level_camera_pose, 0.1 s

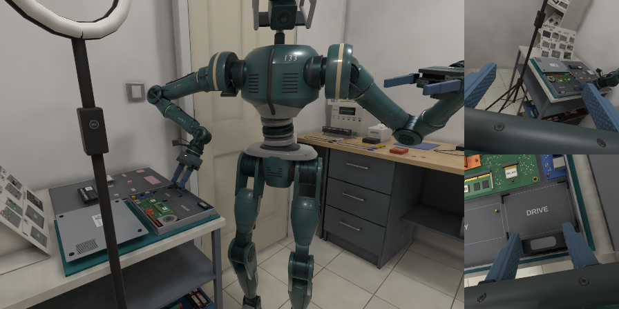R -219 378 955, -46 81 -35, -61 -1 79, 53. L 408 18 627, -98 15 -14, -15 -11 98, 110. Base. Camera 1234, 0 27 96, 100 2 0
R445594489454581465439499579053 L602504407402515486485489598110 B500500500

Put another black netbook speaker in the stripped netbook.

R445597489454581465439499579043
